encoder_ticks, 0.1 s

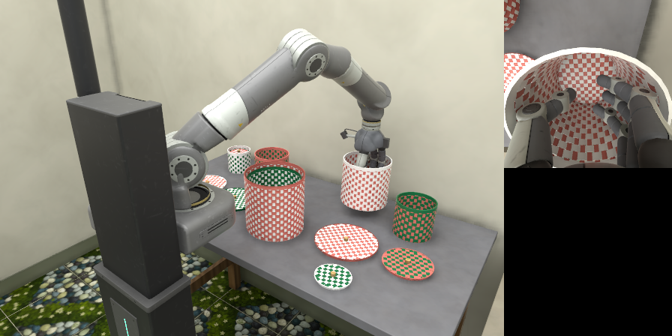R joints 36 49 28 77 -44 70 -24, 681 -214 139, 0 0 -100, 100 1 0, 47, tips 0 -34 176, 30 23 177, 0 36 178, -30 21 177. Torso joints 774. Base. Camera -487 -698 718, 69 60 -41, 64 -77 -3
2459,2608,2364,2928,1551,2841,1780,47,0,-34,176,30,23,177,0,36,178,-30,21,177,774,0,0,2048

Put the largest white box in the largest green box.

2470,2535,2377,2990,1570,2856,1782,78,0,-53,176,30,34,178,0,48,177,-30,32,178,774,0,0,2048
